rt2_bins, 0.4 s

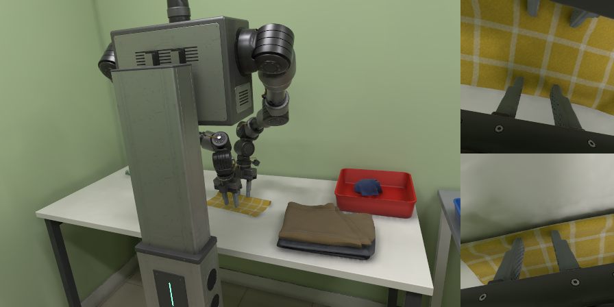R 433 4 28, -17 3 -98, -18 -98 0, 40. L 335 20 27, 17 -3 -98, -17 -98 0, 40. Base. Camera -789 -499 636, 87 39 -30, 39 -92 -8

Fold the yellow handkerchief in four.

0 127 128 124 128 128 128 162 128 128 124 128 128 128 163 128 128 128
